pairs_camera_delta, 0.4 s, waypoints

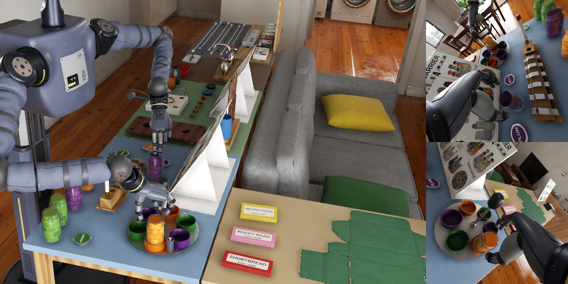R -178 212 1484, -4 87 49, 88 -20 44, 66, tips 15 7 124, 24 87 125, 6 88 125, -10 41 61, -21 39 56. L -210 15 1840, -6 88 48, -19 -48 86, 67, tips 15 -6 124, 24 -87 126, 6 -88 125, -10 -40 66, -21 -39 59. Base. Camera 1034, 7 -88 -48

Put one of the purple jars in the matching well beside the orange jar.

R: position x=-87 y=-11 z=-30 rotation rx=+0.1 ry=-0.1 rz=+0.1 grip=+1 thumb thumb_x=+0 thumb_y=-1 thumb_z=+0 index index_x=+0 index_y=+0 index_z=+0 middle middle_x=+0 middle_y=+0 middle_z=+0 ring ring_x=+0 ring_y=+0 ring_z=+3 little little_x=+0 little_y=+0 little_z=+3 | L: position x=+0 y=+0 z=+0 grip=-1 thumb thumb_x=+0 thumb_y=+0 thumb_z=+0 index index_x=+0 index_y=+0 index_z=+0 middle middle_x=-1 middle_y=+0 middle_z=+0 ring ring_x=+0 ring_y=+0 ring_z=+0 little little_x=+0 little_y=+0 little_z=+0 | base forward=+0 left=+0 turn_left=+0.0
